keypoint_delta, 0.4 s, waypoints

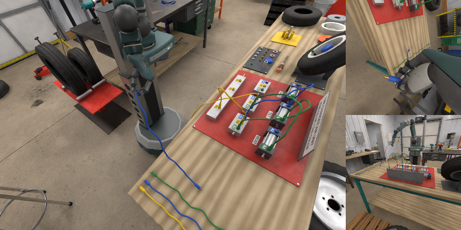R -172 398 450, -53 82 -21, 80 40 -45, 3, tips 12 36 124, 24 55 126, 4 52 124. Base. Camera 1570, -7 78 62, 100 8 0

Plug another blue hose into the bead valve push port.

R495393505530523553518516548t506526489i497485494m501489494 B500500500
